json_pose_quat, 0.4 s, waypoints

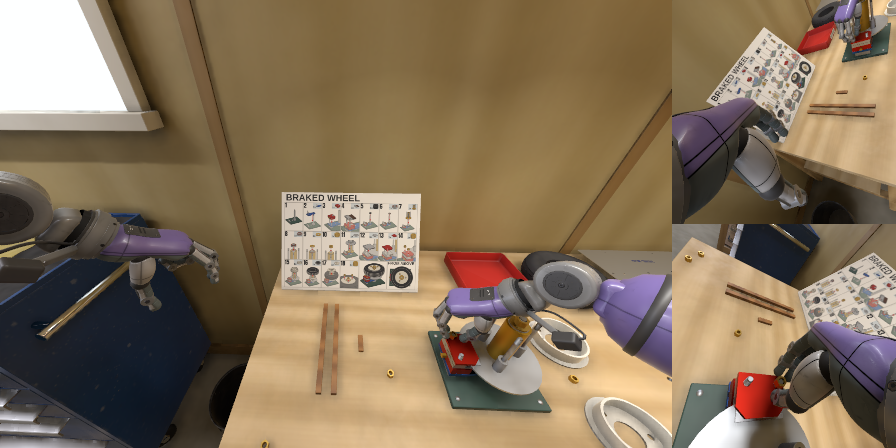R 441 -248 916, 0 0 -100, 46 89 0, 18, tips 15 31 124, 24 63 126, 6 64 125, -10 40 65. L 422 270 1068, 0 0 -100, -70 71 0, 75, tips 15 -2 125, 24 -92 126, 7 -92 126, -10 -40 66. Base. Head 1 33. Camera 159 2 1373, 84 2 -54, 2 -100 0
{"right": {"position": [0.441, -0.248, 0.916], "rotation": [0.002, 0.235, 0.972, -0.001], "gripper": 0.018, "thumb": [0.015, 0.031, 0.124], "index": [0.024, 0.063, 0.126], "middle": [0.006, 0.064, 0.125], "ring": [-0.010, 0.040, 0.065]}, "left": {"position": [0.422, 0.270, 1.068], "rotation": [0.001, -0.380, 0.925, -0.001], "gripper": 0.075, "thumb": [0.015, -0.002, 0.125], "index": [0.024, -0.092, 0.126], "middle": [0.007, -0.092, 0.126], "ring": [-0.010, -0.040, 0.066]}, "base": [0.000, 0.000, 0.000], "head": [0.020, 0.573]}

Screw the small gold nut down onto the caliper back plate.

{"right": {"position": [0.442, -0.247, 0.917], "rotation": [0.004, -0.205, 0.979, 0.001], "thumb": [0.015, 0.030, 0.124], "middle": [0.006, 0.063, 0.125]}, "left": {"position": [0.422, 0.270, 1.067], "gripper": 0.074, "middle": [0.006, -0.092, 0.126], "ring": [-0.010, -0.040, 0.065]}, "head": [0.022, 0.570]}
